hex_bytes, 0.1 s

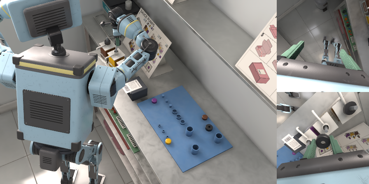R -117 1330 1558, 1 100 -1, -12 1 99, 41. L -562 1171 1469, 0 100 0, 97 0 -22, 110. Base. Camera 1578, 1 76 65, 100 -1 0

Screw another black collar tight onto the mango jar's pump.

81E8428538078147C8B7E800800800800800800000800800800
